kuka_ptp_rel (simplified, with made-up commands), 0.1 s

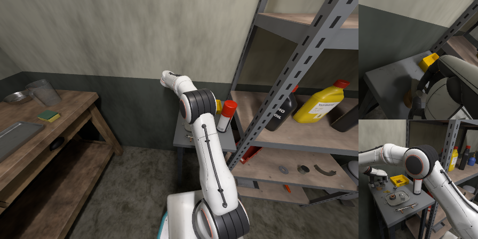R joints -11 41 68 -69 91 76, 762 -19 33, 2 -6 -100, 18 -98 7, 8, tips 25 45 155, 25 88 157, 9 62 105, -14 57 93, -30 55 85. Torso joints 477. Base. Camera 23 146 616, 70 -9 -70, -13 -99 0

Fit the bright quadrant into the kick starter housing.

GRIP(4.4)
SET_thumb({thumb_x -0.1, thumb_y 2.6, thumb_z -0.2})
SET_index({index_x 0.6, index_y -2.9, index_z 0.0})
